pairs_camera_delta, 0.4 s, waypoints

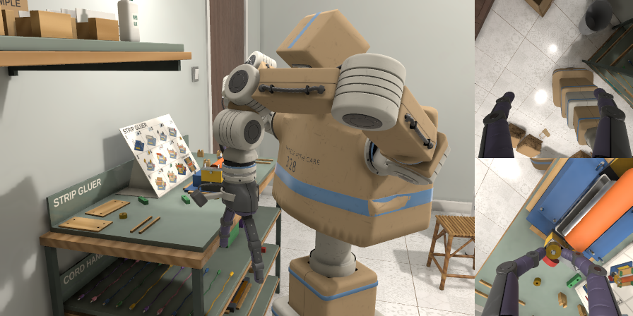R -18 -21 1799, 1 97 24, -94 9 -34, 22, tips 0 -20 146, 0 19 146. L 5 180 766, 1 97 24, -42 -21 88, 126, tips 0 75 146, 0 -74 147. Base. Camera 1354, -1 -97 -24

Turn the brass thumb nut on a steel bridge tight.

R: position x=+1 y=+1 z=-1 rotation rx=-0.3 ry=-0.1 rz=-0.2 grip=+5 thumb thumb_x=+0 thumb_y=-2 thumb_z=+0 index index_x=+0 index_y=+2 index_z=+0 | L: position x=+0 y=+0 z=+0 rotation rx=+0.0 ry=+0.0 rz=+0.1 | base forward=+0 left=+0 turn_left=+0.0
